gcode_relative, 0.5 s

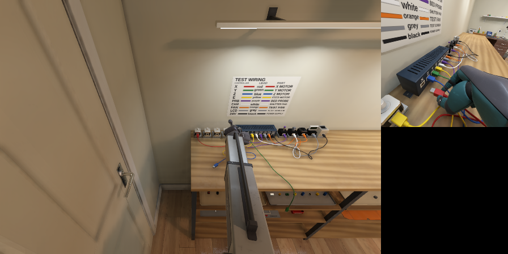R 729 -422 913, 49 -11 -86, -24 -97 -1, 0, tips 17 37 122, 16 63 122, 7 32 70, -8 28 64, -17 32 57. Base. Camera 35 144 1704, 74 -23 -64, -30 -95 0

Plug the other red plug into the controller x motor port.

G91 G1 X19.2 Y-15.9 Z-18.4 A0.0 B0.0 C-2.2 S0.0
M100 (thumb) -1.8 -9.6 5.0
M100 (index) -2.4 10.0 4.0
M100 (ring) -0.7 0.9 0.1
